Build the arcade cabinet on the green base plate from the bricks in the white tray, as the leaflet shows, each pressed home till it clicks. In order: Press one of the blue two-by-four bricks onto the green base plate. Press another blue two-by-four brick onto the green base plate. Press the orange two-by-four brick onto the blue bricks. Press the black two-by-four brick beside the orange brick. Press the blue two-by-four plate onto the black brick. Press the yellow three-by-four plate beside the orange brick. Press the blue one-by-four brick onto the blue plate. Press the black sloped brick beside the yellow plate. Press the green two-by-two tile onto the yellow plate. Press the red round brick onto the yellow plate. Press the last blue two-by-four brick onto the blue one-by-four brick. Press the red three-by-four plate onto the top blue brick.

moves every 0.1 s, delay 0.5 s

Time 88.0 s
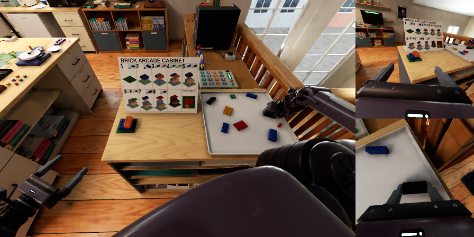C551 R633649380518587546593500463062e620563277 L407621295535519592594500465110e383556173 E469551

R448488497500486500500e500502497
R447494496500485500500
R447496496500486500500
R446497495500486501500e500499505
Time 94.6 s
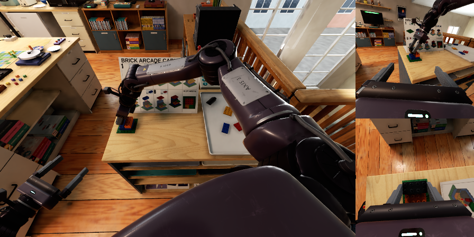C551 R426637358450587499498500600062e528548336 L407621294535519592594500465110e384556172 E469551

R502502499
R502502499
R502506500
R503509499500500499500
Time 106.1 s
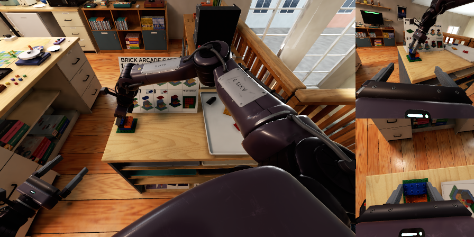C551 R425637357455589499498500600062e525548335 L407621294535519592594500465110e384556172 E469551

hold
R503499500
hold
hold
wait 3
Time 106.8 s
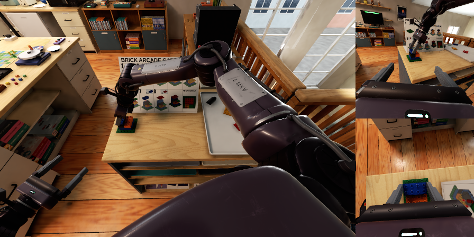C551 R426637357455589499498500600062e525548335 L407621294535519592594500465110e385556172 E469551

hold
R501502499
R500504500
R500504500
R501502499
R501501499
R502502499
R502507499
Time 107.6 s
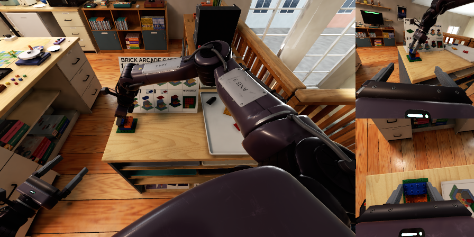C551 R426637358455589499498500600062e525549335 L407621294535519592594500465110e385556172 E469551

R503512499500500499500
R504516499500500497500
R505520499
R505520499499500497500
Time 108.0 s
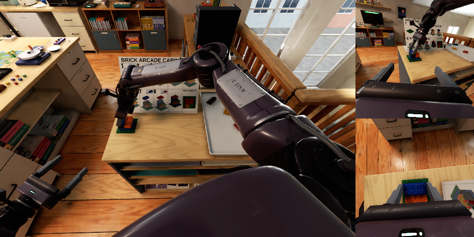C551 R425639358455589499498500600062e524549335 L407621294535519592594500465110e385556172 E469551

hold
R505516499
hold
hold
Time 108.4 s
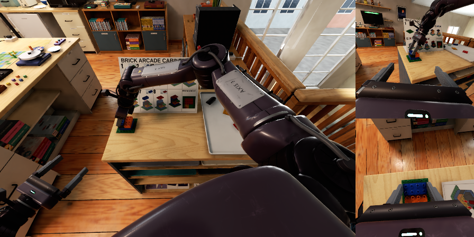C551 R425640359454589500498499600063e523550335 L407621295535519592594500465110e384556173 E469551

R503508499500500499500
R502502499500500500511
R501501499
hold
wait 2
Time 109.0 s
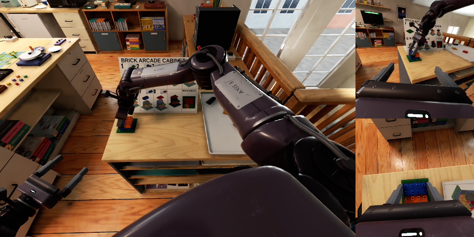C551 R425641359455589500498499600063e522551336 L407621295535519592594500465110e384556174 E469551

hold
R502498499
hold
hold
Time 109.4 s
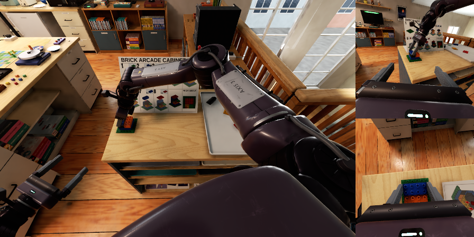C551 R425640358455589500498499600063e524550335 L407621294535519592594500465110e384556172 E469551

hold
R501487500
R504473500500501500505
R516467502500502500500
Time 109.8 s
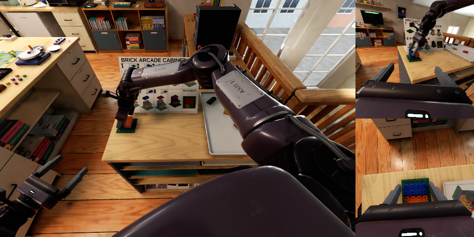C551 R425641357455589500498499600074e524550335 L407621294535519592594500465110e385556172 E469551

R531470505500503500500
R544479508500504501500
R551490509500505501500
R554499510500505500500e545495501
R553502510499504500500
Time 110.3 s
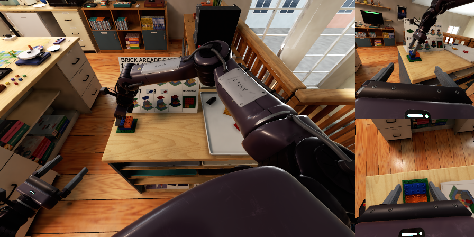C551 R426635357455589500499499600074e526547335 L407621294535519592594500465110e385556172 E469551

R552503509499504500500
R553503509500505500500
R554503510500505500500
R554503510500504500500
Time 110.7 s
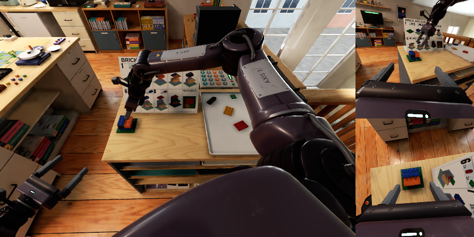C551 R443626361454589504505499600079e544542338 L407621294535519592594500465110e384556172 E469551

R553503509500504501500
R553503509500505501500
R553504510500505500500e532503482
R553504510500504500500
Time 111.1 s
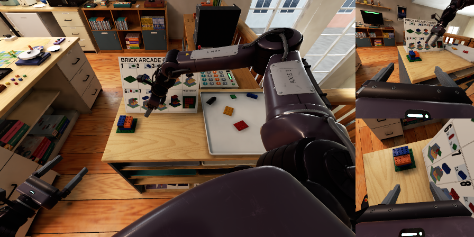C551 R466627366454589507513499599079e565541336 L407621294535519592594500465110e384556172 E469551

R553503509500504500500
R554503509500505500500
R553502510500505500500
R553503509500505500500
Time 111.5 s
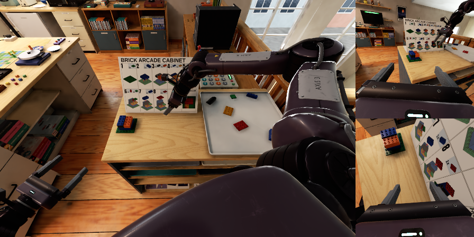C551 R489629371454588510520499598079e584544329 L407621294535519592594500465110e384556172 E469551

R552503509500505500500
R553503509500505500500
R553503509500504500500
R552503509500504500500
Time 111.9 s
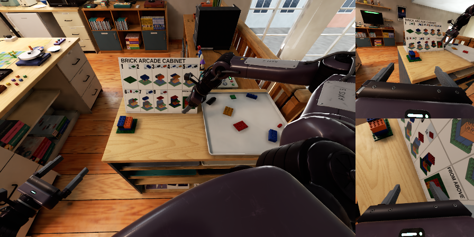C551 R513631376454588513526499596079e598548318 L407621294535519592594500465110e384556172 E469551

R552504509500505500500
R551506509500505500500
R546510508500504500500e501504496
R539514507500504500500e499504499
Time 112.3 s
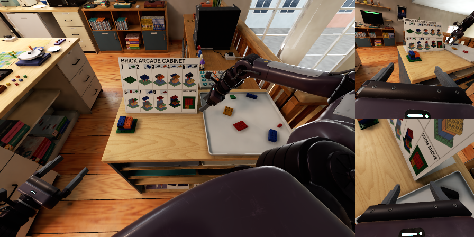C551 R536632381455588517534500594079e607552308 L407621294535519592594500465110e383556173 E469551

R525516504500503500500
R511516501
R503510499
hold
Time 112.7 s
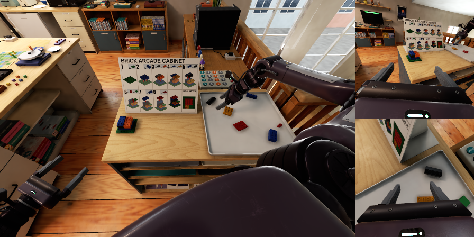C551 R559635386456587519540500592079e611554302 L407621294535519592594500465110e383556173 E469551

R500499499
R500499499
R500501499
R499508498500501500500
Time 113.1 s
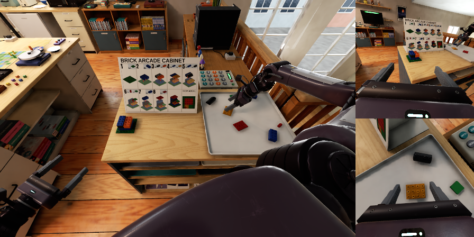C551 R571642388456587521543500590079e611554303 L407621294535519592594500465110e383556172 E469551

R499516498
R500517498
R500512498
R500506498501500500500
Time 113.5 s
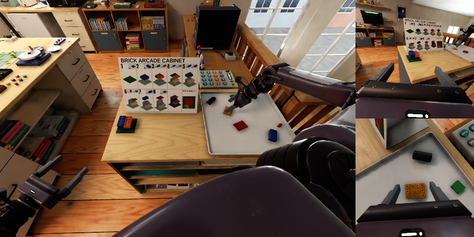C551 R571643388456587521543500590079e611554303 L407621294535519592594500465110e383556172 E469551

hold
hold
R499499499500500500460
R499499499500500500460
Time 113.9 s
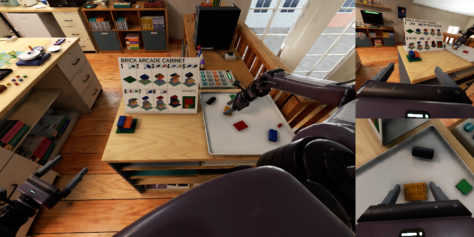C551 R571649388457588521544501590079e610554305 L407621294535519592594500465110e383556172 E469551

R500499499500500500460
R500499499500500500460
R500499498500500500490
R500499498500500500490
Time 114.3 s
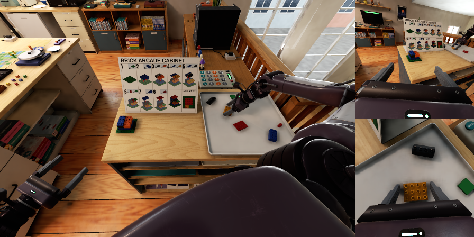C551 R571650388456587522544500590079e610554305 L407621294535519592594500465110e383556172 E469551

R500499499500500500490
hold
hold
hold
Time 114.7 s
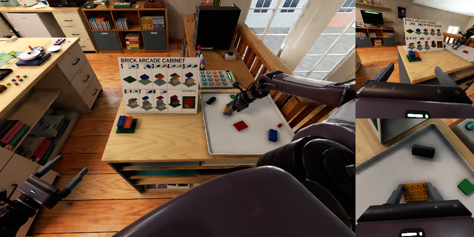C551 R571650388456587522544500590062e610554305 L407621294535519592594500465110e383556172 E469551

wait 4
R498499498
hold
hold
hold
R499485499
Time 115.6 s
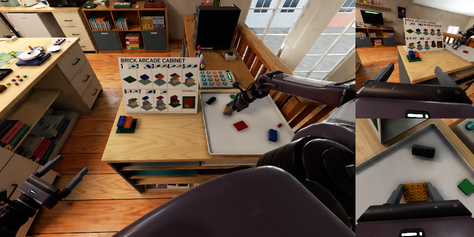C551 R571650388456587522544500590062e610554305 L407621294535519592594500465110e383556172 E469551

R496472498500499500500
R482469495500497500500
R466472492500496500500
R454479490500495499500
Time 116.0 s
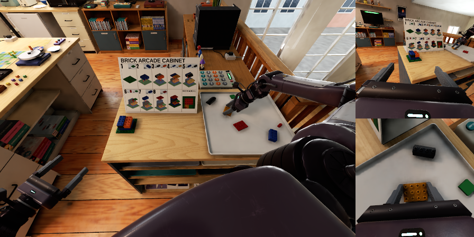C551 R570650388456587521544500590062e610554305 L407621294535519592594500465110e383556172 E469551

R448487489500495500500
R446493488500495500500
R446495488500495500500
R446495488500495501500
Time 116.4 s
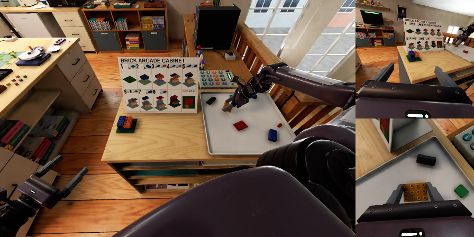C551 R565640386456587521542500591062e611554302 L407621294535519592594500465110e383556173 E469551

R446495488500495501500
R447496489500495500500
R447496488500495500500
R446496488501495500500e474492525
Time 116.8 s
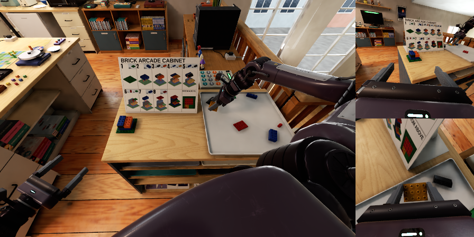C551 R542635382455588517535500594062e609553306 L407621294535519592594500465110e384556172 E469551

R446495489501495500500e470491526
R447495488500494501500e467492525
R447496488500495501500e466495523
R447496489500495500500 Le499501501
